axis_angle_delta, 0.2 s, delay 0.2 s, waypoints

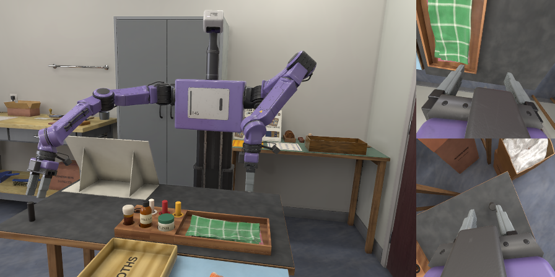R 644 -525 106, 38 -8 -92, -22 -98 0, 46. L 453 229 153, 0 0 -100, -100 -3 0, 94. Base. Camera 1502 260 533, -96 -18 -20, -19 98 3

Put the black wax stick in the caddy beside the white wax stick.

right position: 0.5 -1.9 0.0; rotation: -0.25 -0.77 -0.58 0.7
left position: 0.0 0.1 0.0
base: 0.0 0.0 0.0
